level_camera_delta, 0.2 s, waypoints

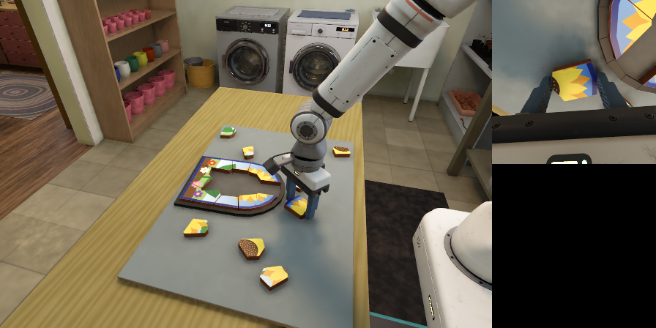R 126 508 518, 0 100 1, -51 0 86, 61. Camera 539, 0 60 80, 100 1 0

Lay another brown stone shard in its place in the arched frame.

R499491500500500500495
